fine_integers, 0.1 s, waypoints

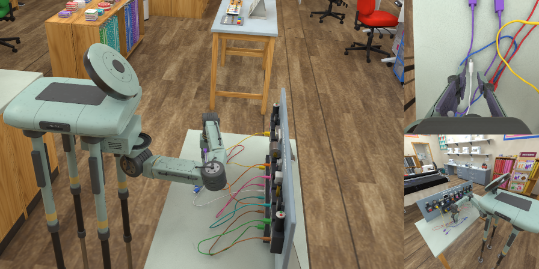R 504 277 55, -2 11 -99, 98 17 0, 24. Base. Camera 672 -1475 1259, -10 85 -52, 99 13 3
50413,27715,5505,-19622,-23395,-1043,2404,0,0,0

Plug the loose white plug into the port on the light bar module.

50643,27618,2098,-19624,-23387,-1037,2403,59,16,-6
